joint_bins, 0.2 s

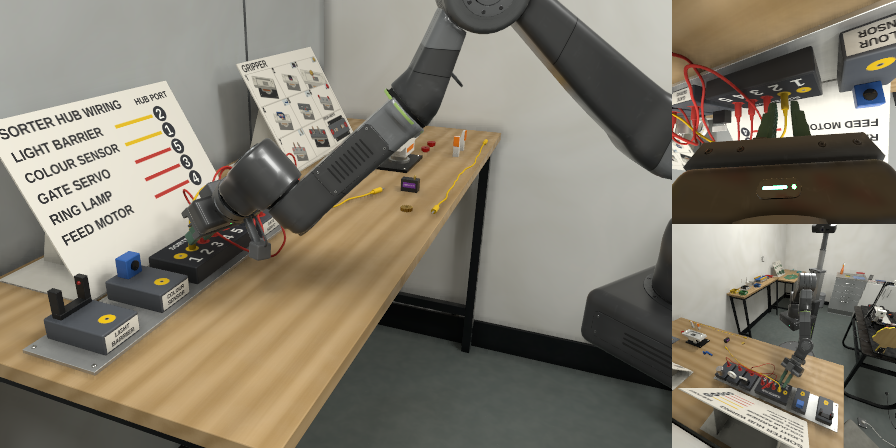R joints -57 64 70 -82 31 110, 583 572 71, 74 20 -64, -26 97 0, 18. Torso joints 460. Base. Camera -293 855 465, 78 -49 -39, -53 -85 0

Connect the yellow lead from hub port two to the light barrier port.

123 113 137 145 139 102 65 128 128 128 128
